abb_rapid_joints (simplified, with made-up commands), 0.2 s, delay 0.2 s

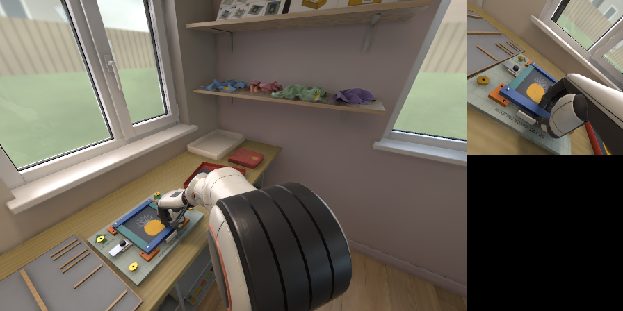R joints 22 -6 133 51 35 -95, 542 -65 853, 13 4 -99, 95 28 13, 20, tips 21 47 176, 33 88 178, 9 88 177, -14 61 79, -31 60 72. Torso joints 359. Base. Camera 8 94 1452, 64 -59 -49, -68 -73 0
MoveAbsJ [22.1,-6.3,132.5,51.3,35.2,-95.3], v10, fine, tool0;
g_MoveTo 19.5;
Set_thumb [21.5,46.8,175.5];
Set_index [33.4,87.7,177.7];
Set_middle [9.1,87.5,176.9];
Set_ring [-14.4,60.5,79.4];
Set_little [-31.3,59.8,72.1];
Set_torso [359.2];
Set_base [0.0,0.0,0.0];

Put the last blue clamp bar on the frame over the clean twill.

MoveAbsJ [22.1,-5.9,132.7,52.1,34.8,-96.1], v20, fine, tool0;
g_MoveTo 4.6;
Set_thumb [22.7,65.5,169.8];
Set_index [32.2,79.1,175.2];
Set_middle [8.4,76.8,172.2];
Set_ring [-14.7,60.9,79.0];
Set_little [-30.7,59.7,72.1];
Set_base [-0.1,0.1,0.0];
